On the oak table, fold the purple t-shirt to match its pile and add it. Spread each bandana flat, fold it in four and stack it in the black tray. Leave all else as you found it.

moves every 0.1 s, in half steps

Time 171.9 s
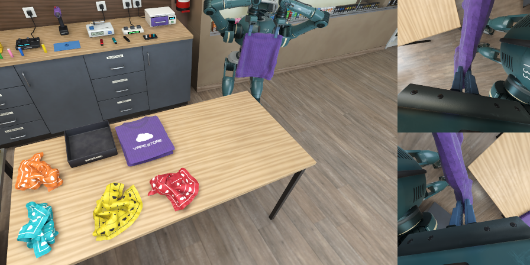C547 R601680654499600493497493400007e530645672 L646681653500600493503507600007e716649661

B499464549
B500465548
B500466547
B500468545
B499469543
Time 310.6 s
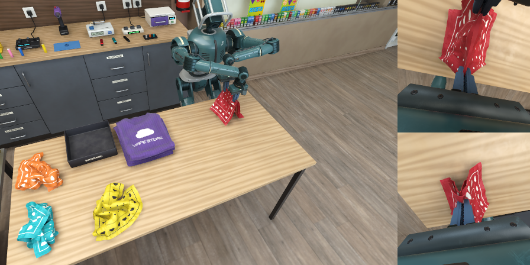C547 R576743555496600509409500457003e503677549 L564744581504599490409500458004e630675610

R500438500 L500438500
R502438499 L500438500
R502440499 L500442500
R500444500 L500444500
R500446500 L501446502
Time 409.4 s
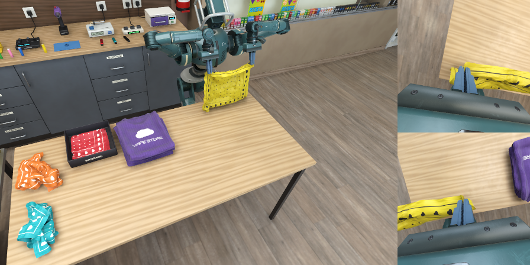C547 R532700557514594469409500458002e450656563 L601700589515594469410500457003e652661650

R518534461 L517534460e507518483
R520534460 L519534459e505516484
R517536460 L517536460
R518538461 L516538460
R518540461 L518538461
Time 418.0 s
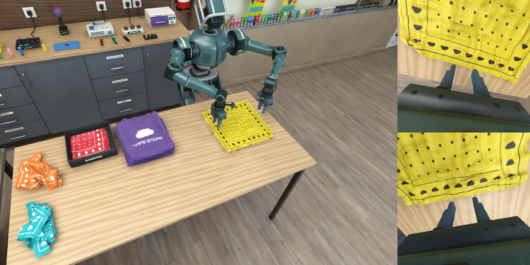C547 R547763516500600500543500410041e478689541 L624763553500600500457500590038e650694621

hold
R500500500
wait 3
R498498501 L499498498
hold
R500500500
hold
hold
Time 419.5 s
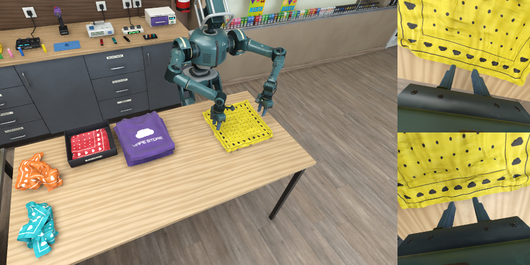C547 R547769516500600500541500409041e478692541 L625769553500600500459500591038e650697621

R501540502500504500500 L503540501
R500538500 L503540501500502500500
R500536500 L503538501500502500500
R500532500 L500534500
R500528500 L500526500
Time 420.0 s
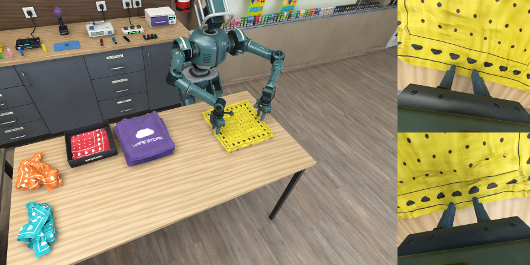C547 R547779517500600500540500408041e480698540 L626780553500600500461500592038e649702620

R500514500 L500514500
R500504500500500500497
hold
hold
hold
hold
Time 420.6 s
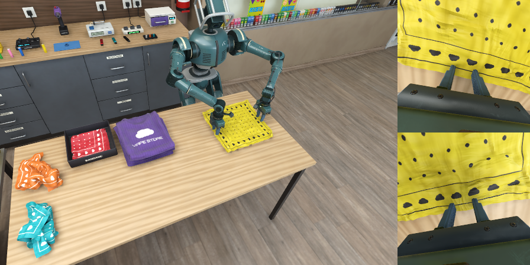C547 R547780517500600500540500408038e480699540 L626781553500600500461500592038e649703620

R500504500500500500497 L500506500500500500497
R500504500500500500496 L500506500500500500508
hold
hold
R500504500500500500497 L500506500500500500496
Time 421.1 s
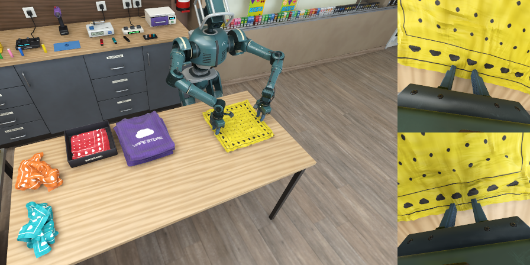C547 R547780517500600500540500408034e480699540 L626781553500600500461500592036e649703620

R500504500500500500496
hold
hold
R500504500500500500497 L500504500500500500497
L500504500500500500497
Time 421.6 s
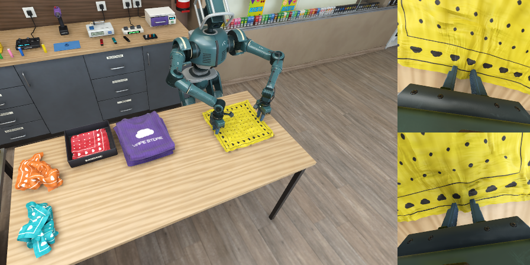C547 R547780517500600500540500408028e480698540 L625781553500600500461500592030e648703620

hold
hold
R500504500500500500497 L502506499500500500496
hold
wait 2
R500504500500500500497 L500504500500500500496
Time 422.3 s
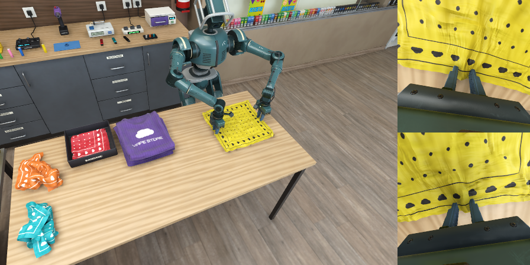C547 R547780517500600500540499408025e480698540 L626781553500600500461500592026e648703620

hold
hold
hold
R499504498500500500496 L500506500500500500496
hold
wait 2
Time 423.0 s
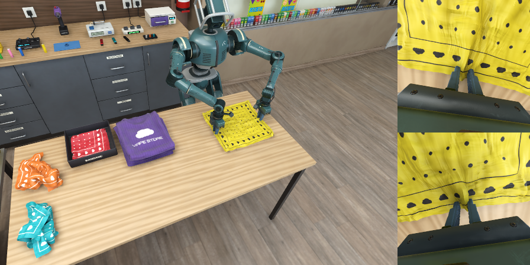C547 R547780517500600500540499408018e480698540 L626781553500600500461500592018e648703620

R500504500501500502496 L501504502500500500496
hold
hold
hold
R500504500500500500496 L502506499500500500496
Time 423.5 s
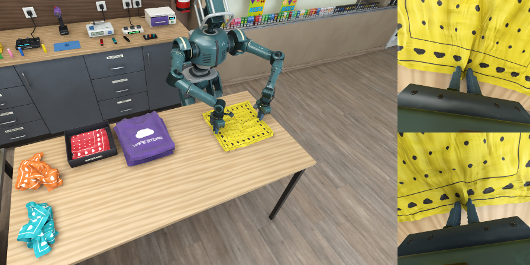C547 R547780517500600500540500408011e481698540 L625781553500600500461500592011e649703620

hold
hold
hold
R500504500502500499497 L500504500500500500497
R500504500502500499506
L501506502500500500503
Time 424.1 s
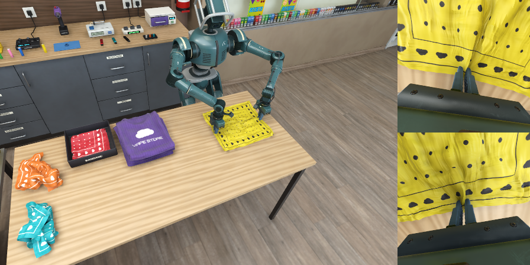C547 R547780517500600500540500408007e480699540 L626781553500600500461500592006e649703620

hold
R500504500500502500497 L501506502500500500497
hold
hold
R498504501500500500504 L501504502503500501504
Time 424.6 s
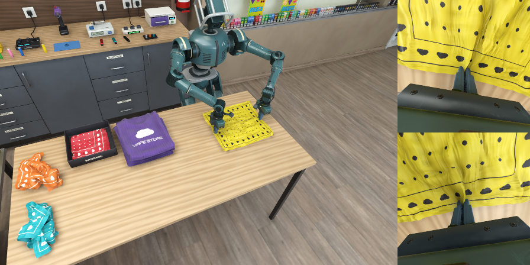C547 R547780517500600500539500408003e480699540 L626781553500600500461500592004e649703620

R500504500500500500495 L501506502503500501495
L500506500500498500500
hold
L500504500500500500500
hold
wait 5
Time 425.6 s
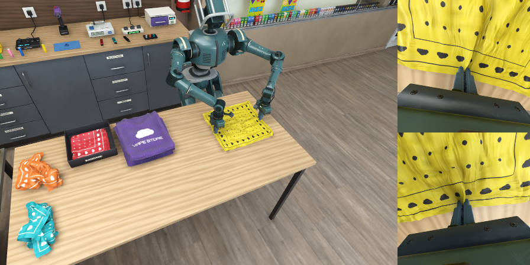C547 R547780517500600500539500408003e480699540 L626781553500600500461500592003e649703620

R498486501500498500500 L501488502
R497468499 L501470502500498500500
R499454498500498500500 L503454501
R499450498e497486499 L503450501500498500500e505470504
R499446498501496502500e495468503 L500446500500496500500e503466505
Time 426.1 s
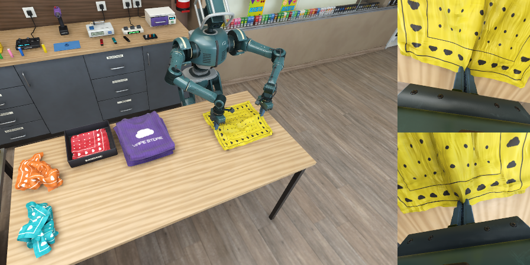C547 R547770516500600500541500409003e478695540 L626771553500600500459500591002e650699621

R497442499500496500500e493462504 L501442502
R498438501e491464505 L501438502500498500500
R499436498 L502434499
R501434497 L502434499
R501432497 L503432501
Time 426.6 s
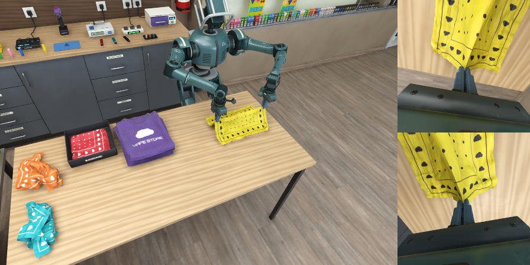C547 R547753516500600500542500409003e477686542 L626753553500600500458500591002e650690623

R499430498 L501432502
R499430498 L502432499
R501434497 L501434497e493466499
R501436497 L501434497
R501438497500498500500 L503436496
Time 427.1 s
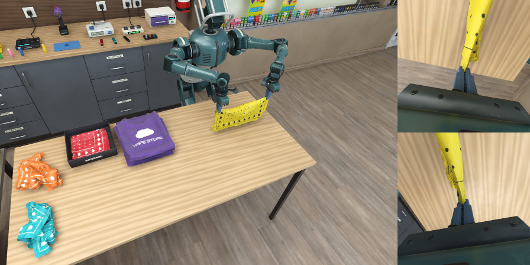C547 R546734515500600500542500409003e476678543 L627735553500600500458500591002e649682624

R503442496 L503442496
R504446494 L502448495
R504450494 L503450492
R504454494 L503454492
R504464491 L504464491
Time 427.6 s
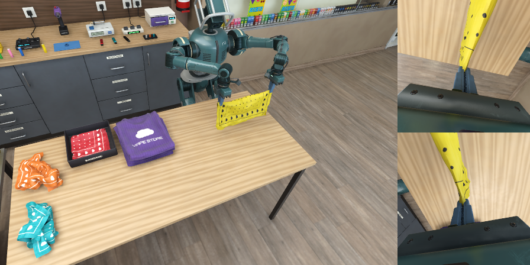C547 R547720514500600500543500410003e478673545 L627721551500600500458500591002e647677622

R507488483 L508488485
R510512477 L510512477e487498484
R510526477 L511526478
R508528485 L507528483
R502532495 L502532495
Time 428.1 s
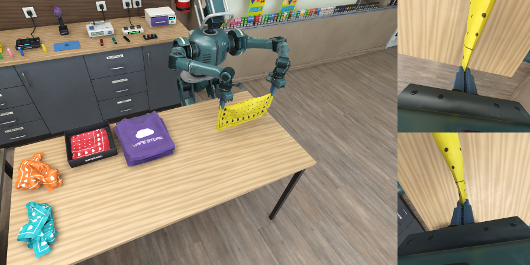C547 R550724509500600500543500410003e483674544 L630725546500600500458500591002e644677619

R499536503e492508497 L499536503
R494540510 L497540511
R492542515 L492544515
R492544520 L491544518
R490544521 L490542521
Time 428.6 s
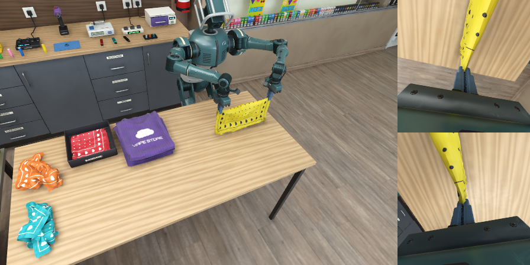C547 R548736512500600500543500410003e479678543 L628736550500600500458500591002e648682621

R489542526 L489540526
R486540530 L487538531
R484538535 L484538535
R483538538 L483538536e515510521
R482538539 L483538538e513504520
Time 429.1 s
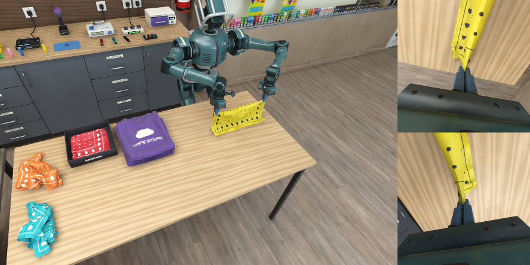C547 R544747522500600500543500410003e472682543 L624747559500600500458500591002e652686627

R481538537503500501500 L483538538503500501500e512508519
R483540536 L483538538
R483540538504500503500e485508501 L483540536504500503500
R482540539505500502500e489506501 L483540538504500503500
R483538538505500502500e485510501 L482540539504500503500
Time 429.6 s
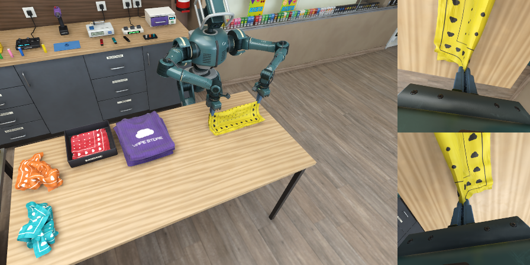C547 R539757532499600503542503410003e467685543 L619758569498600502458497591002e655690631

R483538538 L482538539504498503500
R482538539504500503500 L482538539505500502500
R482536539506500504500 L482536539505500502500
R482534539508500503500 L483536538508500503500
R482534539508500503500 L483534538509500504500
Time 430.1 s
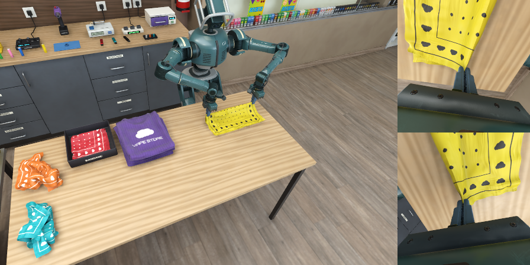C547 R534767543497600508542509410003e464689543 L614768580496600508458491590002e657694634

R482532539508500503500 L482532539509500504500
R483528538507500505500 L482528539506500504500
R483524538507500505500 L482524539506500504500
R482522539508500503500 L483520538508500503500
R481518537508500503500 L483518538509500504500e502506504
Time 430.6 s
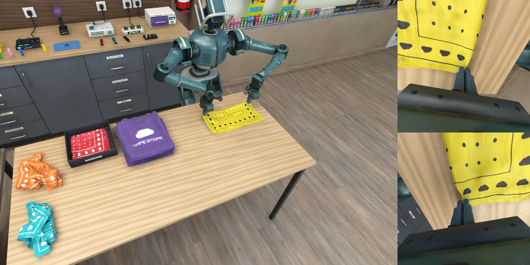C547 R529775553493599515542516411003e462693543 L609775590493599515458483589003e658698637

R483514536509500504500 L483516538509500504500e503504505
R484512535509500504500 L484512535506500504500e503504505
R484510535506500504500e498500501 L483510533506500504500
R485506532506500504500 L485506532508500503500
R486504530506500504500 L487504531508500503500
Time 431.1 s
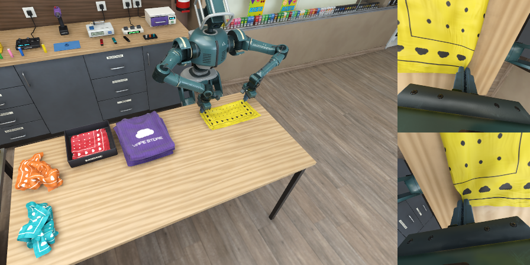C547 R525777562490597522541524412003e461694544 L605778600490597522459476588003e659699638

R487504527506500504500 L489502526506500504500
R493500517 L492502515
L496502506
R500500500
L500500500
hold
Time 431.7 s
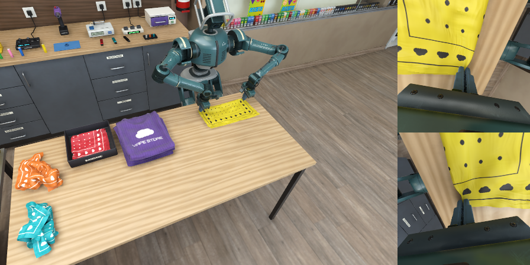C547 R523778565489597523541526413003e460695544 L603778603489597524459474588003e659700639

R500500500500500500510 L500500500500500500510
R500500500500500500508 L500500500500500500508
R498500501500500500513 L501500502500500500515
R499500503 L499500503
R499496503499500498510 L499496503499498498509
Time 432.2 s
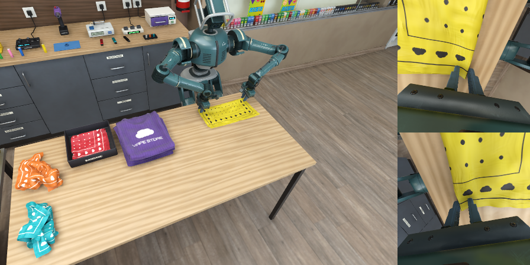C547 R523777566489597523541526413022e460695544 L603778603489597524459474587022e659700639

R501478502497502499500 L498478501496496497500
R500458500495506498500 L500458500496496497500
R500454500495508498500 L500454500495494496500
R500460500493508499505 L500458500495490496505
R504470495494516501500 L499468498495482496500
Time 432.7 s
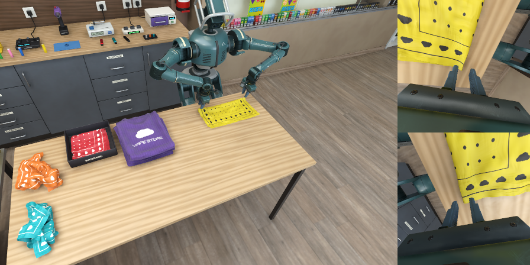C547 R523767566492598519535520409027e457690545 L603768603491598519452479585027e660696642

R511480490495526503500 L495480498495476494503
R518486482496530505500 L488486495496470493500
R527486473496532505506 L482486491496468493504e495484487
R538488465496534505500e534484492 L476486488495466494500
R545490461496532505500 L471488488495466494500
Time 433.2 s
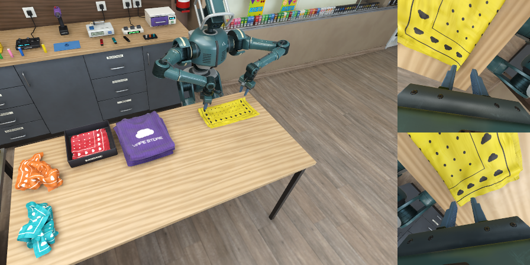C547 R530763559493598517506517402033e461687544 L598764601493599512428487568034e659692640

R541492466495528503500 L474492489497472495500
R533494472496522502503 L478494489498478496503
R530496475496518502500 L481494489496480497500
R530496475496518502500 L482496491496482497500
R531496477496518502500 L480498492498482496500
